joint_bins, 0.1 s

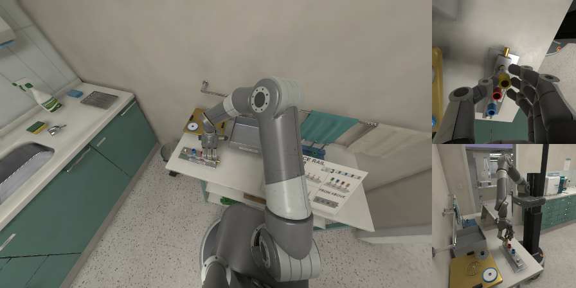R joints -23 47 25 99 -36 51 -149, 452 371 112, -9 -3 -100, -96 -26 10, 22, tips 0 -23 176, 30 17 177, 0 23 179, -30 17 177. Torso joints 845. Base. Camera 8 180 903, 54 19 -82, 33 -95 0

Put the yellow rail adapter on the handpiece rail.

128 129 128 128 128 127 128 13 128 128 128 128 128 128 128 128 128 128 128 128 128 128 128 128
